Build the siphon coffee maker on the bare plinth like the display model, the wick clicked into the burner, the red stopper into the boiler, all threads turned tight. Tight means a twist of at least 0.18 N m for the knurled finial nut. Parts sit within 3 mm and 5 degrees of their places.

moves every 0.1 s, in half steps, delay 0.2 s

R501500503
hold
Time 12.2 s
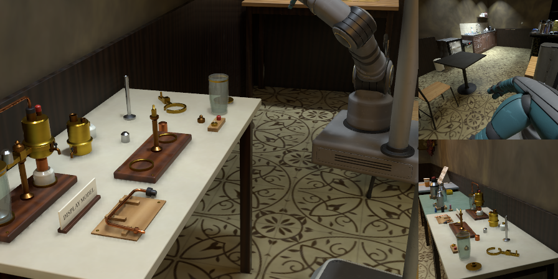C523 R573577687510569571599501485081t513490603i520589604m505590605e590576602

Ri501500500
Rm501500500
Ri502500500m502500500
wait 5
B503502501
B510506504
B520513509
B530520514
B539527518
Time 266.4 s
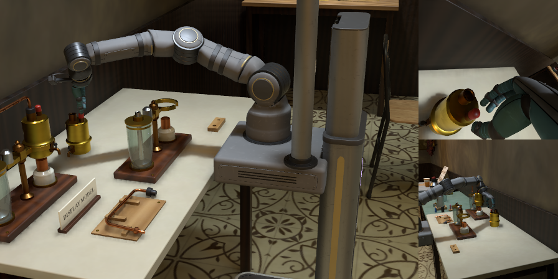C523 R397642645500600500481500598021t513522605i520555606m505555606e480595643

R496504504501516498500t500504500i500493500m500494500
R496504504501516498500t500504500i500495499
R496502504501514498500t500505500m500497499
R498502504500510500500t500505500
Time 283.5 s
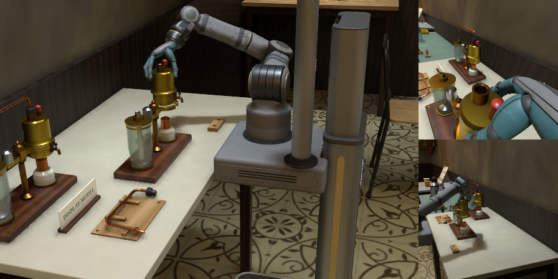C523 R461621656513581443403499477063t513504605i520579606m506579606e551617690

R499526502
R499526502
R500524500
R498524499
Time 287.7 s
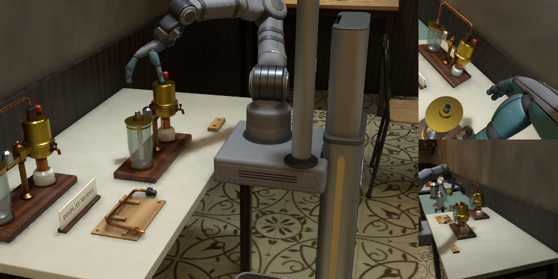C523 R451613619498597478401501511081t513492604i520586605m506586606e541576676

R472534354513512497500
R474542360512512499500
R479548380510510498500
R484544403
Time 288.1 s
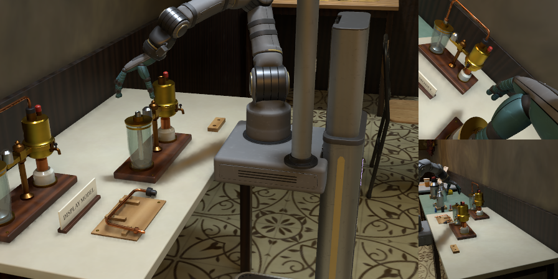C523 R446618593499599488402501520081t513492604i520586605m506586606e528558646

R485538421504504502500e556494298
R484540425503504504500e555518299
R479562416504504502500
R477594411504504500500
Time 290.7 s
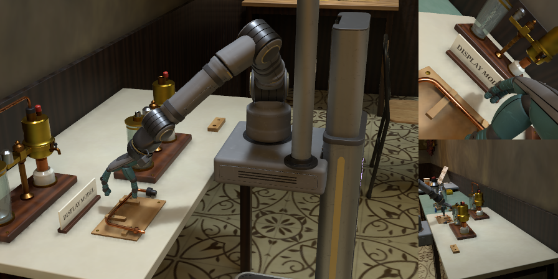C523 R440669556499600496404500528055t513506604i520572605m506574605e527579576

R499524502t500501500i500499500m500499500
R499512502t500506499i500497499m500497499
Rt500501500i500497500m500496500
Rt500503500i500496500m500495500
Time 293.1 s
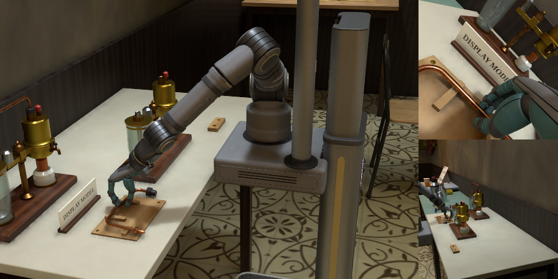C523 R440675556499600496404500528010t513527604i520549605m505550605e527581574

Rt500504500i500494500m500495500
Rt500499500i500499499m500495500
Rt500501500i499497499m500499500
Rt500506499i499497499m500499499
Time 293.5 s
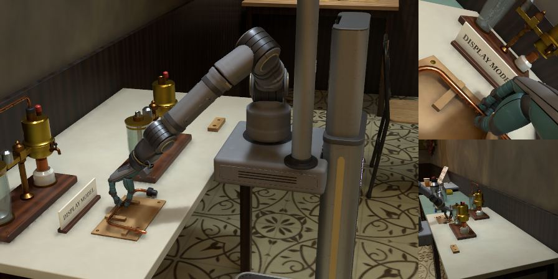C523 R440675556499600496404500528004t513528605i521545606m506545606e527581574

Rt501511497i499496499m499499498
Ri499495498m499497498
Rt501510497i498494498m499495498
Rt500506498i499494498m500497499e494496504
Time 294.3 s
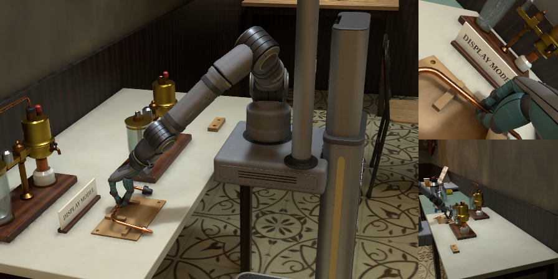C523 R440675556499600496404500528000t513534603i520541605m505542604e526581574

R504460500
R507452499
R512446499
R517444497503500499500i499497499
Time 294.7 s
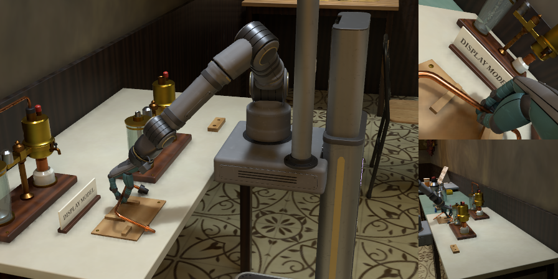C523 R440670556499600496404500528000t513534603i520541605m505542604e527577577

R524440496t501505498
R530440493i499496499
R540440491500500500500e529462537
R546440489e527458545
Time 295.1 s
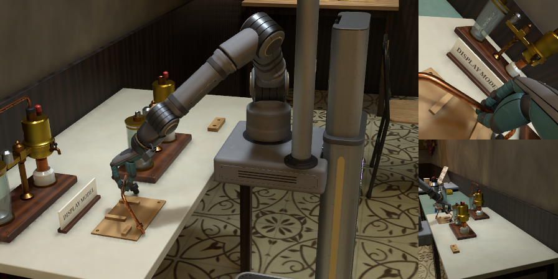C523 R443662556499600497404500528000t513535603i520541605m505542604e529574579

R538432490t501505498m500498499
R526426493
R513432497
R504444500
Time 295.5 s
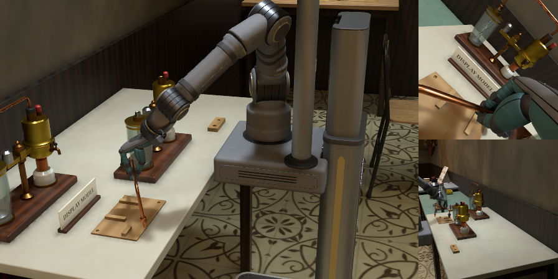C523 R450652554499600496404500528000t513534603i520540605m505542603e534567586

R502466501
R499482502
hold
hold
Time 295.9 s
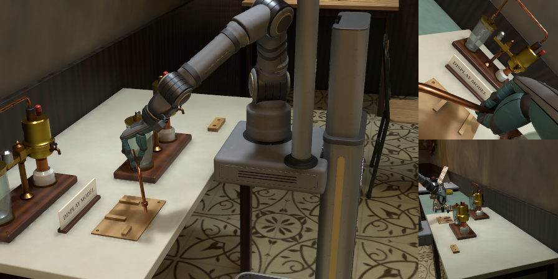C523 R451644553499600496404500528000t513534603i520540605m505541603e536564591

hold
R500482504500502500500
R501462512500504500500
R500434527500508500500
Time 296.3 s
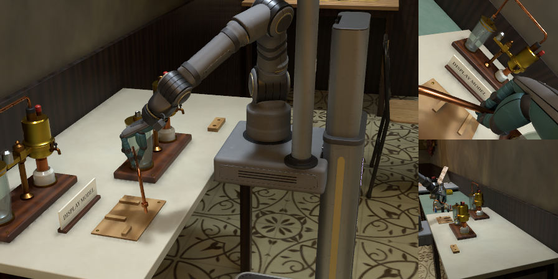C523 R451644553499600497404500528000t513534603i520540605m505541603e536564591

R500414549502512501500
R500404576501516503500e504462587
R502402599501518503500e494458615
R504410618502520501500e471460653
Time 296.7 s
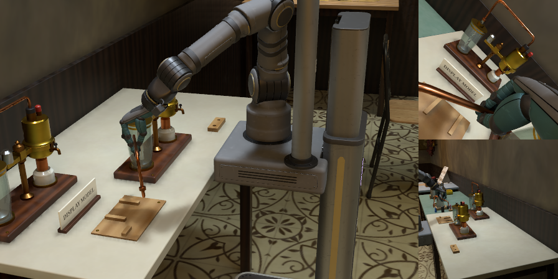C523 R451631559498600497406499533000t513534603i520540605m505541603e537559599

R504422627504520502500e440474684
R503434633504520500500
R501438639504522502500
R500438640503522504500
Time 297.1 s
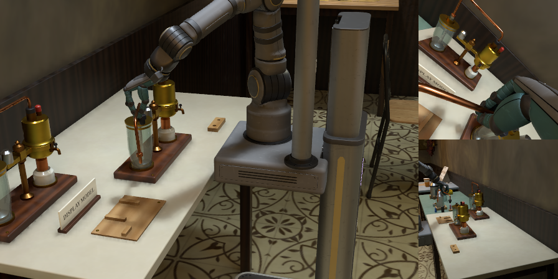C523 R452620575497600498409498542000t513534603i520540605m505541603e534554617

R502442644503522504500
R504448645504522504500
R505454648505522503500
R505460648505524503500
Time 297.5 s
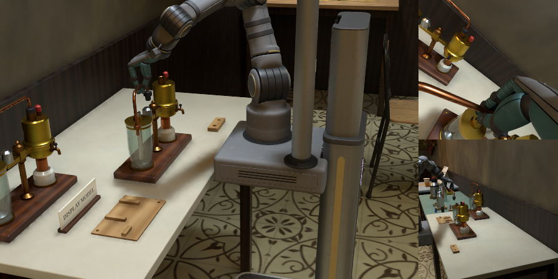C523 R452610596496600499414497552000t513534603i520540605m505541603e526558645

R504466645504524502500
R504476631504522502500
R503486615504520502500
R504498587504518502500
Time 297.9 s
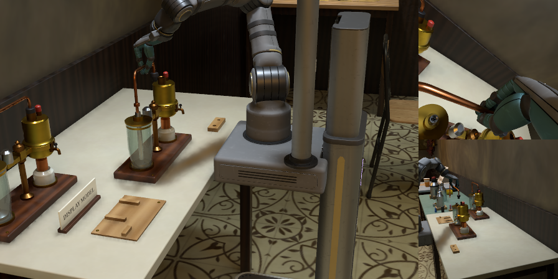C523 R452604619494600502422494562000t513534603i520540605m505541603e531564660

R503508562504516500500
R500510536
hold
R499502506
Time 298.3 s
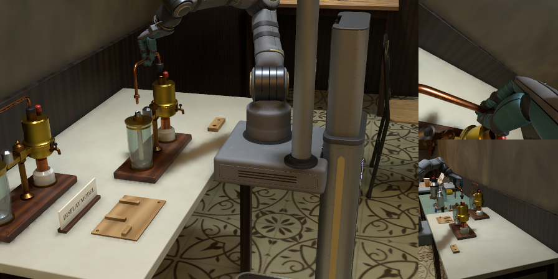C523 R453604633494600504428493569000t513534603i520540605m505541603e536567666

hold
hold
R501504503
R503506504
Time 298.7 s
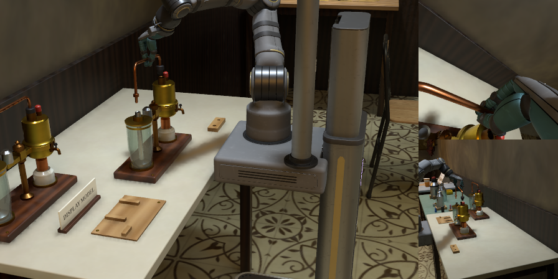C523 R453605635494600505429492570000t513534603i520540605m505541603e536567666

R503506504
R503504504
hold
hold
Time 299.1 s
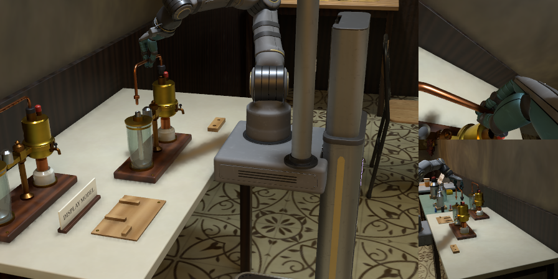C523 R453606635494600505429493570000t513534603i520540605m505541603e537568666

hold
hold
R499500502500502500500
hold
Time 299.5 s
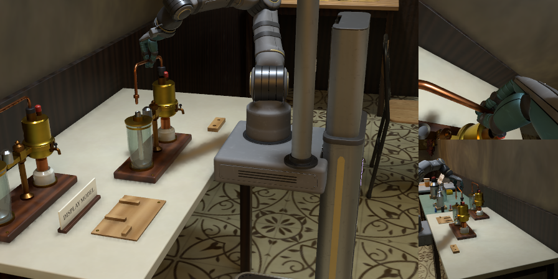C523 R453606635494600505429492570000t513534603i520540605m505541603e537568667

R497500501500504500500
R497506501
R499512502
R499520502
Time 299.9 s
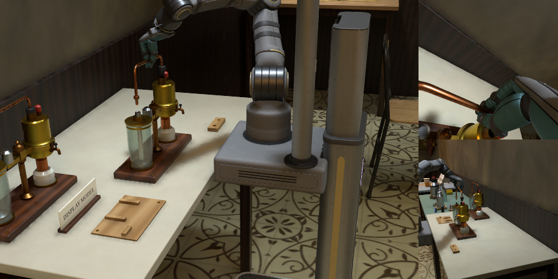C523 R453606635494600505430492571000t513534603i520540605m505541603e537567666

R499522502
R499524502
R500524500
R499524502
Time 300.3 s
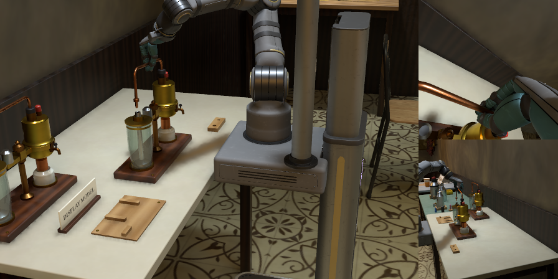C523 R453609635494600505430492571000t513535603i520540605m505541603e537568666

R499522502
hold
hold
R500502500
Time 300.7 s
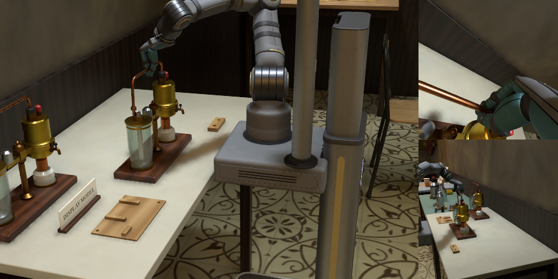C523 R453613635494600505430492571000t513535603i520540605m505541603e537568666

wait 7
R497502501t501502500i499500500m500502501
Rt500487503i502514503m501517504
Rt500470502i502532502m501529503
Rt500465501i501535501m500531502
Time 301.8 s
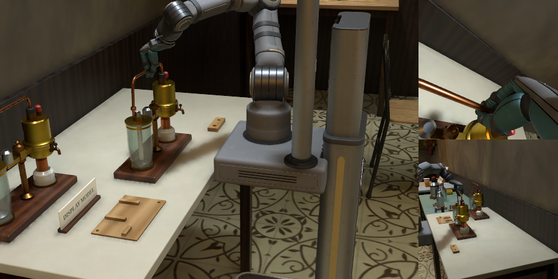C523 R453613635494600505430492571000t513534603i520541605m505543604e536568666

Ri500529498m499525498
Ri498519497
Ri499510497
R500496500i499504499m500503500
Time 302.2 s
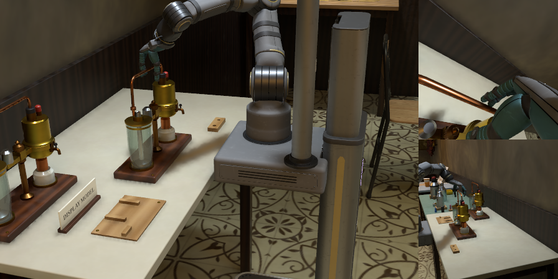C523 R453614635494600505430492571057t513503605i521572608m506573607e536568666

R502486501i500501499
R502474501
R502462501
R501454498
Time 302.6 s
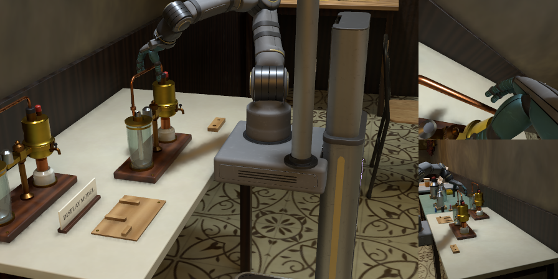C523 R453613635494600505430492571070t513498605i520581606m505581605e536568666

R501446498
R500436500
R500420500
R500410500
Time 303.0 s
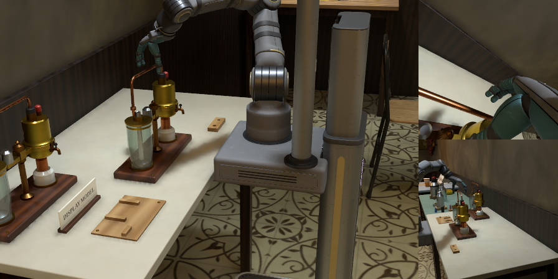C523 R454607635494600505430492571070t513498605i520581605m505581605e537567666

R500416500
R500434500
R499460502
hold
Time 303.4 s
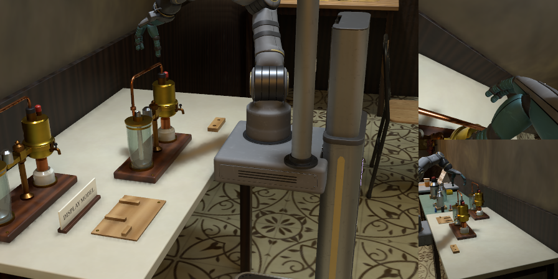C523 R454592634494600505430492571070t513498605i520581605m505581605e536566663

hold
hold
hold
R499506502498494499500t500505500i500494500m500495500
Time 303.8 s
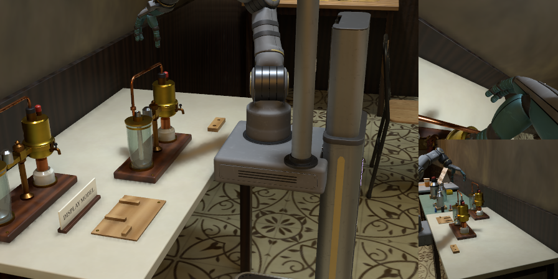C523 R454588635494600505430492571070t513498605i520581605m505581605e536565663

R497514501498486499500t500511500i500488500m500489500
R497524501497476496500t500511500i500488500m500488500
R496534500496466494500t500511500i500488500m500488500
R494542499496458494500t500511500m500489500
R495548497495452493500t500509500i500495500m500495500
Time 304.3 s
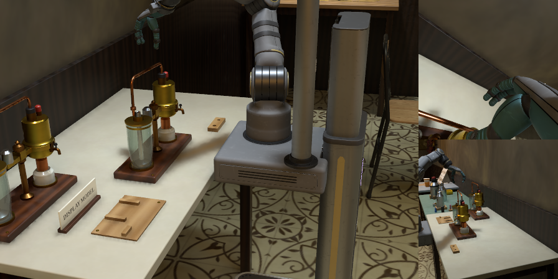C523 R454591634495600504425494566050t513508605i520569605m505570606e536567665

R495546497496454494500t500503500i500496500m500495500
R496542498496458494500t500503500i500497500
R496536498498470495500t500502499m500497499
R497532501497482496500t500502500m500499500
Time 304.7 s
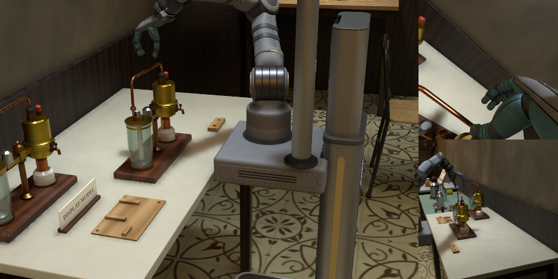C523 R453599634499600501410498543033t513516605i520562605m505562606e536574674

R498532499
R497530501
R500522500
R499512502
